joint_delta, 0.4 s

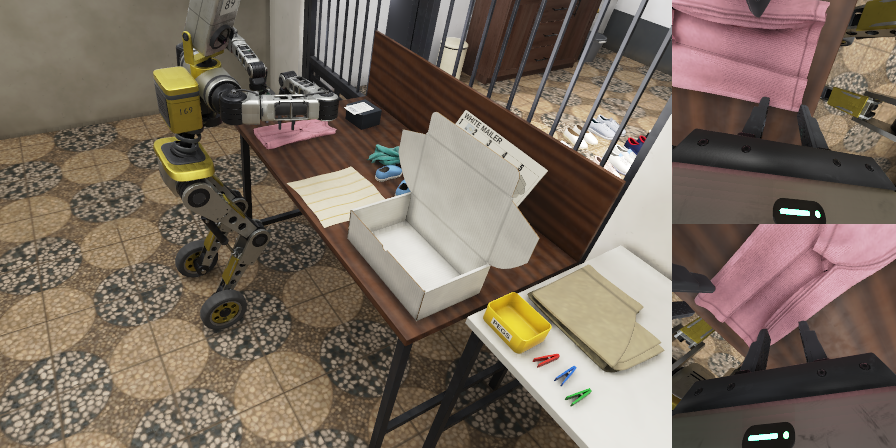R joints 89 22 -96 114 85 -79 29, 347 -5 856, 2 10 -99, 90 -44 -3, 41. L joints 87 45 -99 136 80 -75 1, 282 104 841, -1 -14 -99, -100 1 0, 40. Torso joints 345. Base. Camera -449 -1559 1824, 44 63 -64, 85 -52 8

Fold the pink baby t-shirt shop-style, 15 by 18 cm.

R482511461579448538418500 L479490485490469511504500 B500500500
